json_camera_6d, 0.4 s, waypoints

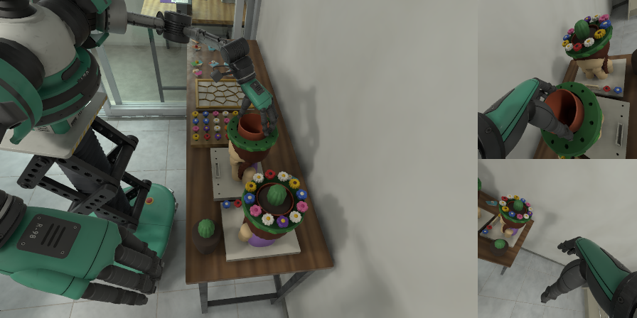R -170 137 333, -10 63 77, 99 11 4, 96, tips 15 -12 123, 21 106 124, 4 106 125, -13 107 122, -28 104 102. L 46 -112 797, -9 65 76, -79 -50 34, 93, tips 15 7 124, 21 -101 126, 4 -101 126, -13 -96 121, -28 -96 106. Base. Camera 814, 10 -63 -77
{"right": {"position": [-0.170, 0.137, 0.333], "rotation": [0.058, -0.773, 0.632, 0.994, 0.106, 0.038], "gripper": 0.096, "thumb": [0.015, -0.012, 0.123], "index": [0.021, 0.106, 0.124], "middle": [0.004, 0.106, 0.125], "ring": [-0.013, 0.107, 0.122], "little": [-0.028, 0.104, 0.102]}, "left": {"position": [0.046, -0.112, 0.797], "rotation": [-0.601, 0.574, -0.556, -0.795, -0.504, 0.339], "gripper": 0.093, "thumb": [0.015, 0.007, 0.124], "index": [0.021, -0.101, 0.126], "middle": [0.004, -0.101, 0.126], "ring": [-0.013, -0.096, 0.121], "little": [-0.028, -0.096, 0.106]}, "base": [0.000, 0.000, 0.000]}

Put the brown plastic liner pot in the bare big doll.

{"right": {"position": [-0.171, 0.137, 0.333], "rotation": [0.059, -0.773, 0.632, 0.994, 0.106, 0.038], "gripper": 0.096, "thumb": [0.015, -0.012, 0.123], "index": [0.021, 0.106, 0.124], "middle": [0.004, 0.106, 0.125], "ring": [-0.013, 0.107, 0.122], "little": [-0.028, 0.104, 0.102]}, "left": {"position": [0.046, -0.106, 0.805], "rotation": [-0.591, 0.585, -0.556, -0.803, -0.498, 0.328], "gripper": 0.078, "thumb": [0.014, -0.004, 0.126], "index": [0.020, -0.096, 0.127], "middle": [0.004, -0.099, 0.126], "ring": [-0.012, -0.095, 0.121], "little": [-0.028, -0.096, 0.106]}, "base": [0.000, 0.000, 0.000]}
